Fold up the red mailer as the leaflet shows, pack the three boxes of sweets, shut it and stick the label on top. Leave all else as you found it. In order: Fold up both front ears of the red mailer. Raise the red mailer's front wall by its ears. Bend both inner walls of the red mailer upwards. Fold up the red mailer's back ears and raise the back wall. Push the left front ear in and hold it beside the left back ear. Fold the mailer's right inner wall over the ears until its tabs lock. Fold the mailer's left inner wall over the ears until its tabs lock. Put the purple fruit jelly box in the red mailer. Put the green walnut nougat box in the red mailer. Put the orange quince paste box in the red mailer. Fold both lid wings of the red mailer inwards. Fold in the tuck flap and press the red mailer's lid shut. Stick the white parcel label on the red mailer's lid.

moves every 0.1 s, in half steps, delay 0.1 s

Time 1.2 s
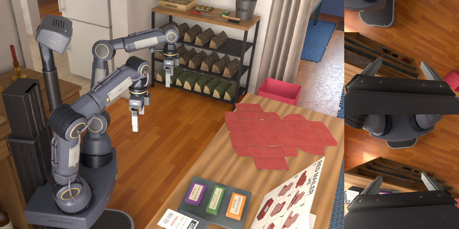C534 R478694528500600500512500599110e428657472 L508697622500600500512500599110e432659618

R498456499e500458500 L498456499e500458500
R498458499e500458500 L498458499e500458500
R498458499e500458500 L496456498e500458500
R496460498e500458500 L496458498e498458499
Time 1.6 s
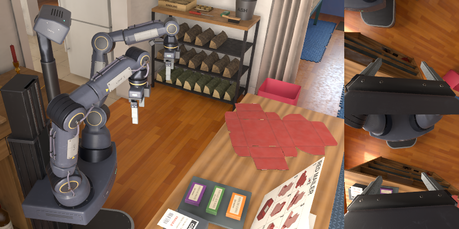C534 R479685528500600500512500599110e428648472 L508688622500600500512500599110e432650618

R496458500e500460500 L498458499e500458500
R496458500e500460500 L498458499e500460500
R498458499e500458500 L498456499e500460500
R498458499e500458500 L496458498e500458500
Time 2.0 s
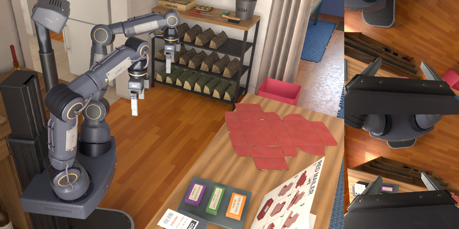C534 R478676528500600500512500599110e428639472 L508679622500600500512500599110e433641618

R496458498e500458500 L496458498e500458500
R496458498e498458499 L496458498e500458500
R496460498e498460499 L498458499e500460500
R498460499e500460500 L498458499e500460500
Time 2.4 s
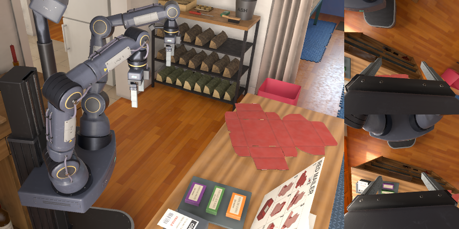C534 R478667528500600500512500599110e428630472 L508671622500600500512500599110e432632618

R498460499e500458500 L498460499e500458500
R498468499e499458497 L496468498e496458500
R496480498e497470496 L496480498e496470500
L496490498
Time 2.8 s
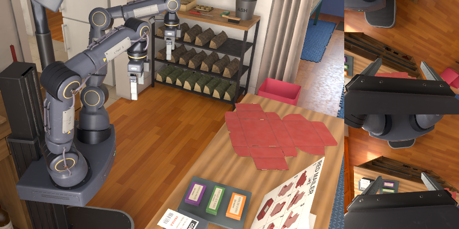C534 R478661529500600500512500599110e428622472 L508664622500600500512500599110e432624618

hold
hold
hold
hold
B502503499
